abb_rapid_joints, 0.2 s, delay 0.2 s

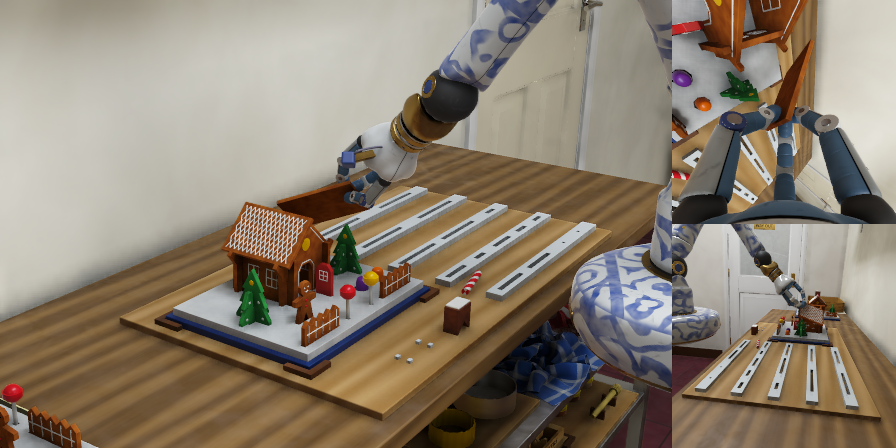R joints -38 25 -42 128 67 -12 0, 559 -91 949, 59 -41 -69, 20 -76 62, 1, tips 0 -12 146, 5 5 146, -5 5 145. Torso joints 513. Camera 314 1274 1397, 18 -92 -34, -98 -20 1
MoveAbsJ [-38.4,25.2,-41.7,128.1,67.0,-12.1,0.2], vmax, fine, tool0;
g_MoveTo 1.1;
Set_thumb [0.0,-11.6,146.1];
Set_index [5.3,4.6,145.8];
Set_middle [-5.2,4.7,144.8];
Set_torso [513.1];

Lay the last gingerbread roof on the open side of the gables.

MoveAbsJ [-43.8,32.6,-32.3,127.8,71.2,-35.2,18.2], vmax, fine, tool0;
g_MoveTo 28.1;
Set_thumb [0.0,14.0,129.5];
Set_index [-23.1,-14.2,119.3];
Set_middle [22.2,-13.2,120.4];
